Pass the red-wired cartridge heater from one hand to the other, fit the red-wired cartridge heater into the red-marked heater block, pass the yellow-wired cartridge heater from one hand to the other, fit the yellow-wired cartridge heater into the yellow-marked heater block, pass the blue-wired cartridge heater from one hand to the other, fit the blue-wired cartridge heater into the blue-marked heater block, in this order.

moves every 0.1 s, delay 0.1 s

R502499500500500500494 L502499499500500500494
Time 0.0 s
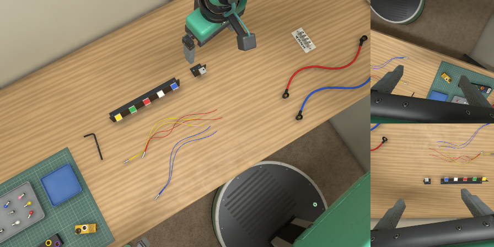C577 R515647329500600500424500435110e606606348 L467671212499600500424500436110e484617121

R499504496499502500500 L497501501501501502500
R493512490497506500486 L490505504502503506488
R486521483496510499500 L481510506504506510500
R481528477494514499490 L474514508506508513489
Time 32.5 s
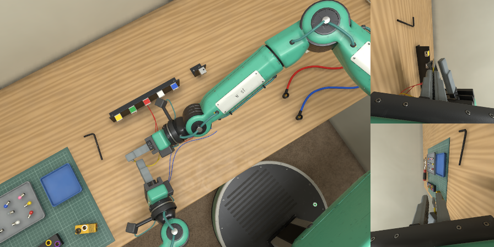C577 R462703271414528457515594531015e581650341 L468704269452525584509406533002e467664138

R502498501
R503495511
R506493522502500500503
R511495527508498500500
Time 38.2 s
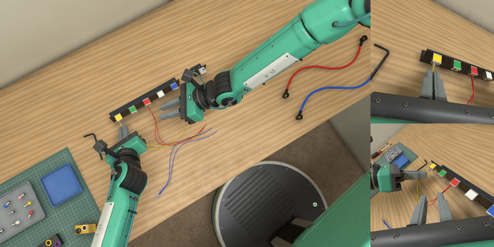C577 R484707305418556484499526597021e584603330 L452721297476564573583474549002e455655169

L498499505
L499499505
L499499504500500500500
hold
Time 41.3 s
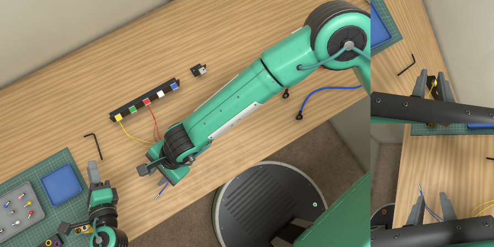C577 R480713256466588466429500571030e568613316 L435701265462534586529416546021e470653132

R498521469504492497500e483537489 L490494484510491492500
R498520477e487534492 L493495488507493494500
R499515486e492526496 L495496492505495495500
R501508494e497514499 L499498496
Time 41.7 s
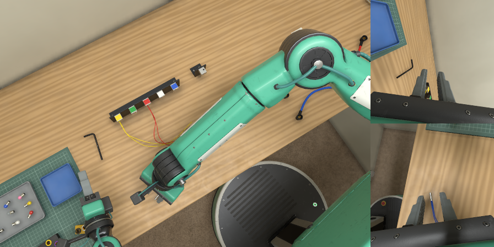C577 R479722245474591467422500563030e561627311 L430700259455528585515409538021e473650128

L501499499
hold
hold
R501507497500499500488e498513500
R500515495e497525501
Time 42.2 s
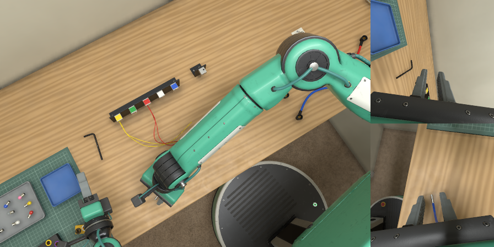C577 R479723244473591467423500563030e560630311 L430700258455527585513408537021e473650127

R500516495e497527501
R501513498e498522501
R502508500e500514502
R502504500e500512502
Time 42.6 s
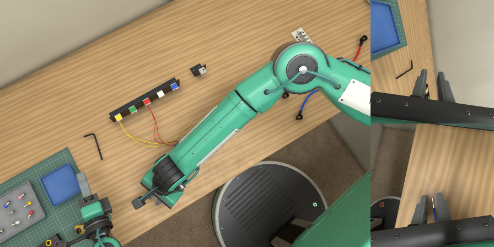C577 R478730242474591467422500563018e559639312 L430700258455527585513408537021e473650127

hold
hold
hold
R501499500500500500482
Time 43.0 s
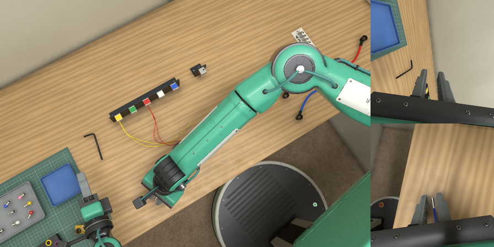C577 R478731242474591467422500563018e560642313 L430700258455527585513408537021e473650127

hold
hold
hold
R502492500
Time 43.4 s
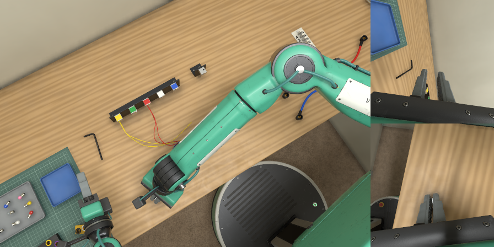C577 R478731242474591467422500563005e560642313 L430700258455527585513408537021e473650127

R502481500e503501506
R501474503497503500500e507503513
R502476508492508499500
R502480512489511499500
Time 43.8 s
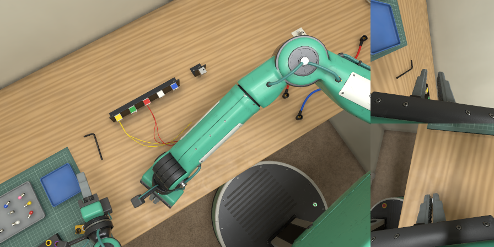C577 R478722244472589464426504567005e563641318 L430700258455527585513408537021e473650127

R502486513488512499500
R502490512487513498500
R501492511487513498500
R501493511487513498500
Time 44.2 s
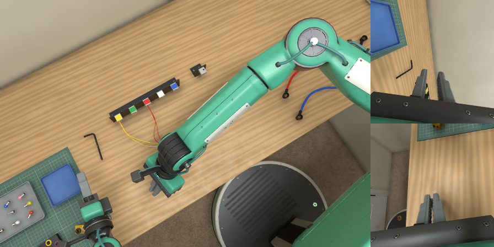C577 R479718249468583455438518576005e567642325 L430700258455527585513408537021e473650127

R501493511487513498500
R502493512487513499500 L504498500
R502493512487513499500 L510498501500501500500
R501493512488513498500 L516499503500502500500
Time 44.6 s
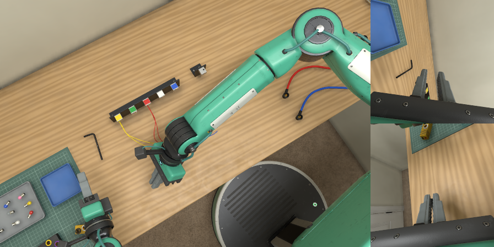C577 R478715254460574446455535582005e573646333 L431700258455527585513408537021e473650127

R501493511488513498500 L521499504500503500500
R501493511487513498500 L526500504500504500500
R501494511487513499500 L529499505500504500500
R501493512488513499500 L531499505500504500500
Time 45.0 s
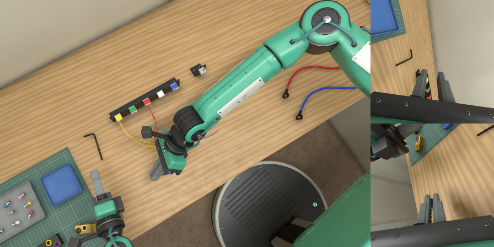C577 R478712260449563442475554580005e580649341 L442700261460528587515408536021e473650127

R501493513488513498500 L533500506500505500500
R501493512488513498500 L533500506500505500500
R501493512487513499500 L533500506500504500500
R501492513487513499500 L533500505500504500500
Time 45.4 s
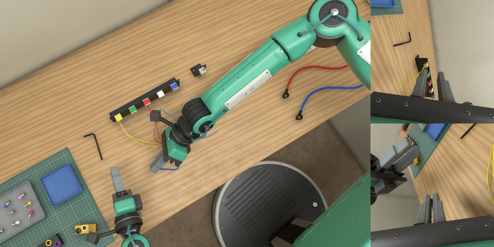C577 R478710264441555441490567574005e584649344 L454700263465528589517408535021e473651127

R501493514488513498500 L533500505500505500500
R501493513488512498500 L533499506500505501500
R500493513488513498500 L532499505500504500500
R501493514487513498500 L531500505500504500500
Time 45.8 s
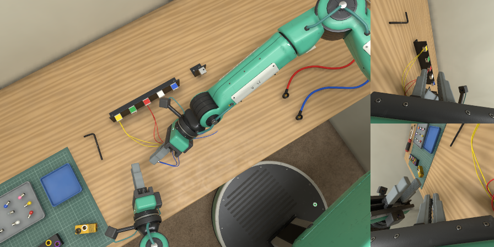C577 R478707271431546444505580560005e588646347 L468701266471528592520408534021e472653129

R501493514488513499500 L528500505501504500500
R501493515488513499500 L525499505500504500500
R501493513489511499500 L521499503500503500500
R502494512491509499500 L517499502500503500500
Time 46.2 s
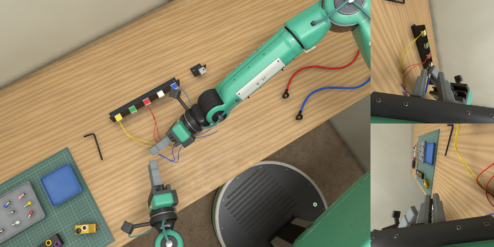C577 R477705277422538451517589542005e589640348 L479701268476528593521408533021e471656131

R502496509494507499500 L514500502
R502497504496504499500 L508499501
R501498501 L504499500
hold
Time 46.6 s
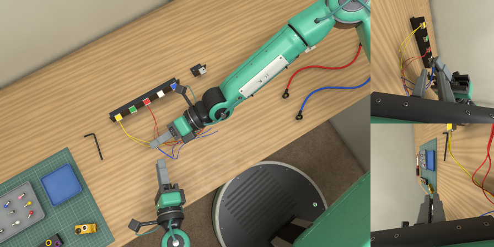C577 R478703280418535454522592532005e591638349 L483701269478528594522408532021e470657133

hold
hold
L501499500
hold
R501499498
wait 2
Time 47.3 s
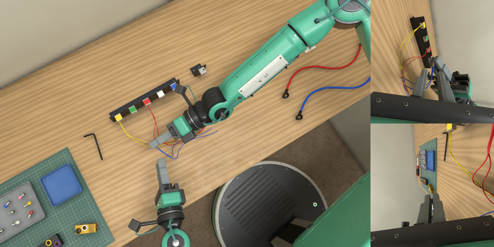C577 R477703280418535454522592532005e591638349 L483701269478528594522408532021e470658133

hold
L504502509501500501497e493506511
L506505518
L505505520500500501500
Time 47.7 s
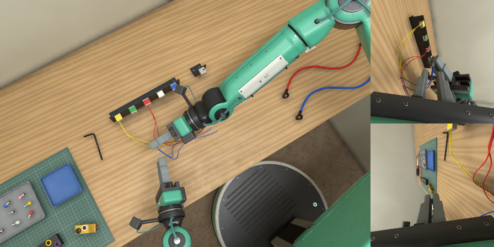C577 R477703280418535454522592533005e591638349 L484702273478526594522408531018e467660137

L504505516
R502498499 L503502509
L502500504
L502499501500500500497
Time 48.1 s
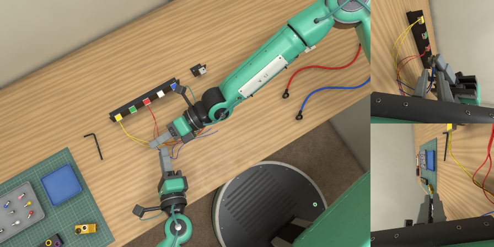C577 R477703280418535454522592532005e591638349 L485704277478527594523408532018e466664142

hold
L501499500500500500486
hold
R502499500500501500510
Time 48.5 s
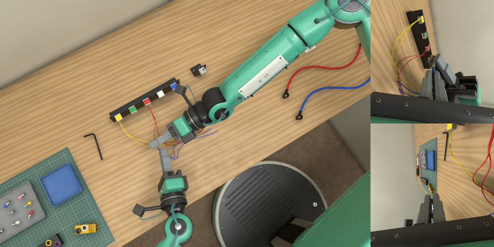C577 R477703280418535454522592533005e591638349 L485704277478527594522408532003e465664143

hold
L502499499
hold
R502498502
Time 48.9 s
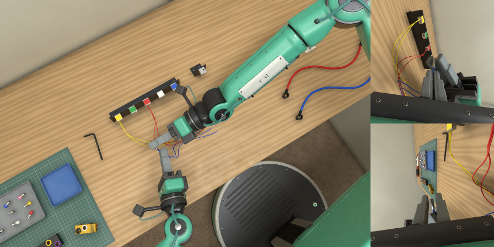C577 R478703280418536455522592532015e590637348 L485704277478527594522408532002e465664142

R504495509
R508492519500500501503
R518493528501500501500
R528496534502500501500 L502499502500500501500
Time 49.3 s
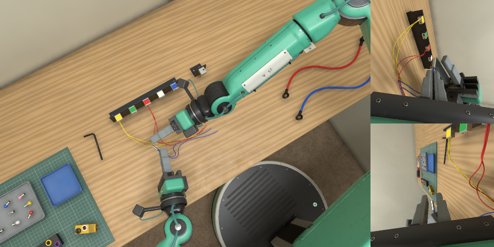C577 R480702286418535455522592532018e594638351 L485704277478527594522408532002e465664143

R535499534503500502500 L505501506498502504500
R537503533504501502500 L507504510495504506500
R538505533504501502500 L510507516491505509500
R537505532504501502500 L512509520489507511500
